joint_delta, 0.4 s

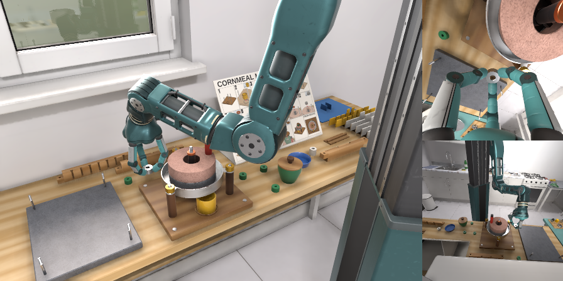R joints 16 7 100 -22 -74 -147, 448 -144 131, -1 0 -100, -65 76 1, 22, tips 0 -20 152, 17 10 152, -16 9 151. Torso joints 820. Base. Camera 140 552 633, 16 -85 -50, -98 -18 -2

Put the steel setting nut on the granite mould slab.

R414595259431600651485t500515493i480489489m517491491 B500500500
